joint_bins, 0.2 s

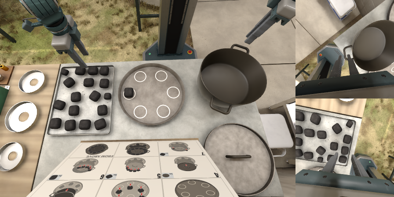R joints 87 84 -86 119 91 -91 124, 442 -493 918, 0 0 -100, -100 -2 0, 55. L joints 102 55 -93 139 -80 81 -35, 407 206 967, 0 -14 -99, 88 -47 7, 22. Torso joints 655. Camera 824 -205 1426, -34 -2 -94, 2 100 -3

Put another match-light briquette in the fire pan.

119 128 118 129 116 145 129 109 128 128 128 128 127 128 128 44 129
